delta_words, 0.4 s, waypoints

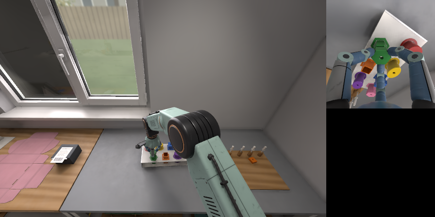R -64 679 474, -1 100 0, -6 0 100, 33, tips 0 -23 146, 22 13 146, -22 13 146. Base. Camera 799, 0 58 81, 100 0 0

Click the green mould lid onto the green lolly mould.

R right 1 down 9 near 2 cw 1 close 16t500523489i473484483m528484483 B500500500
